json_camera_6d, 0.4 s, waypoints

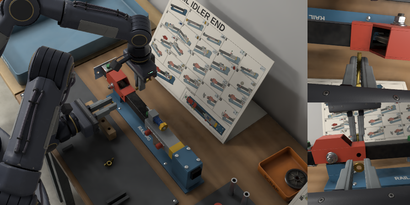R -131 4 1460, 82 -44 37, 57 64 -52, 18. L -41 -55 1487, 0 63 78, -57 -64 52, 7. Base. Camera 1206, 0 -63 -78
{"right": {"position": [-0.131, 0.004, 1.460], "rotation": [0.010, -0.635, -0.773, 0.574, 0.637, -0.515], "gripper": 0.018}, "left": {"position": [-0.041, -0.055, 1.487], "rotation": [-0.820, 0.442, -0.363, -0.572, -0.638, 0.516], "gripper": 0.007}, "base": [0.000, 0.000, 0.000]}

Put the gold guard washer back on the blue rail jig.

{"right": {"position": [-0.130, 0.004, 1.460], "rotation": [0.010, -0.635, -0.773, 0.574, 0.637, -0.515], "gripper": 0.000}, "left": {"position": [-0.024, -0.067, 1.489], "rotation": [-0.821, 0.443, -0.361, -0.571, -0.638, 0.516], "gripper": 0.000}, "base": [0.000, 0.000, 0.000]}
